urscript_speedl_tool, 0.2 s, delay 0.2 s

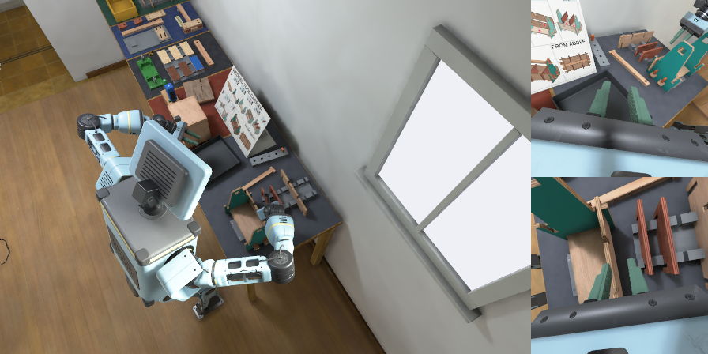R -11 1654 735, -24 86 45, 88 0 48, 27. L -354 1554 1074, 86 47 -18, -21 0 -98, 30. Base. Camera 1791, 0 87 48, 100 0 0

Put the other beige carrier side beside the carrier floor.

speedl(in_tool([-0.007, 0.201, 0.007, -0.01, 0.00, 0.04]), a=5) # right
rq_move(192) # right
speedl(in_tool([0.000, 0.000, 0.000, 0.00, 0.00, 0.00]), a=5) # left
rq_move(185) # left
set_base([0.000, 0.000, 0.00])
